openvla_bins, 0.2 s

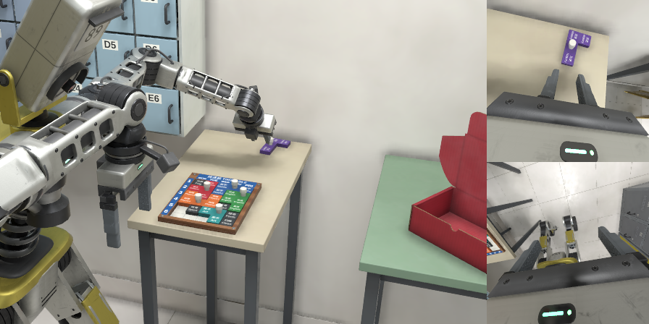R -189 98 1119, -2 89 45, -29 43 -86, 110. L 50 -71 1971, 20 41 89, 94 17 -29, 34. Base. Camera 1709, 2 -89 -45

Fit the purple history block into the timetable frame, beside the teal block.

128 128 128 128 128 128 255 140 113 159 127 126 125 79 128 128 128
